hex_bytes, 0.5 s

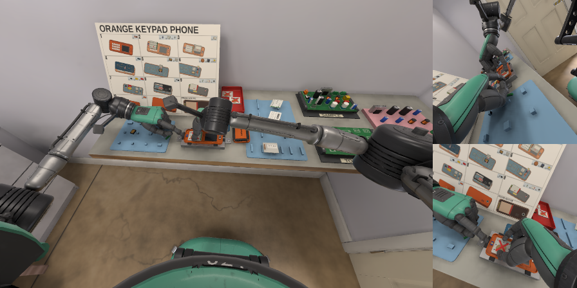R -76 401 346, -38 92 2, 10 2 99, 13, tips 15 27 124, 15 67 126, 6 44 70, -10 41 62, -21 40 56. L -177 437 368, 43 90 -2, -90 43 9, 0, tips 33 -78 95, 29 -110 122, 6 -40 64, -9 -38 59, -22 -38 55. Base. Head 5 46. Camera 431, -1 80 60, 100 1 0

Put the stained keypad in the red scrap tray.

8128057E0800800800FFF800800800800800800800800800800800800800800800800800800800800800FFF800800800800800800800800800800800800800800800800800800800800
